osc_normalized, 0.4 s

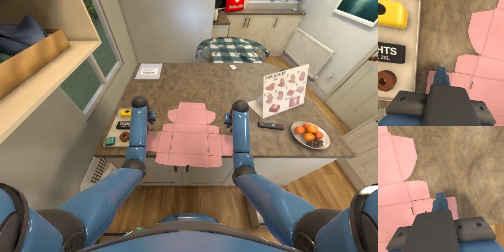R 644 -250 992, 28 -1 -96, -5 -100 0, 0. L 670 240 992, 28 -2 -96, -5 -100 0, 0. Base. Head 0 52. Camera 106 1 1663, 62 0 -78, 0 -100 0

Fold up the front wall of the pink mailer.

[0.021, -0.013, -0.118, -0.001, 0.042, 0.000, 1.00, 0.017, -0.013, -0.117, -0.001, 0.042, 0.000, 1.00, -0.001, 0.002, 0.001, 0.000, 0.000]
